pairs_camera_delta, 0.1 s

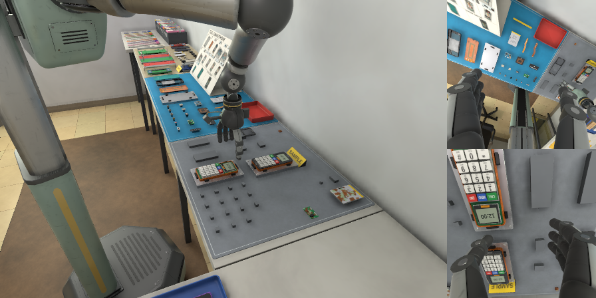R 29 -12 907, 1 83 56, -35 -53 77, 97, tips 0 -60 146, 23 55 147, 0 55 147, -23 55 147. L -58 -543 1031, 0 83 56, 65 43 -63, 126, tips 0 76 145, 23 -74 147, 0 -74 147, -23 -74 147. Base. Camera 557, 0 -83 -56

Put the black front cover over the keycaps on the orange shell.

R: position x=+7 y=-22 z=+31 rotation rx=+0.1 ry=+0.0 rz=+0.0 grip=-14 thumb thumb_x=+0 thumb_y=+6 thumb_z=+0 index index_x=+0 index_y=-10 index_z=+0 middle middle_x=+0 middle_y=-8 middle_z=+0 ring ring_x=+0 ring_y=-10 ring_z=+0 | L: position x=+0 y=+0 z=+0 rotation rx=-0.1 ry=+0.0 rz=-0.1 | base forward=+0 left=+0 turn_left=+0.0
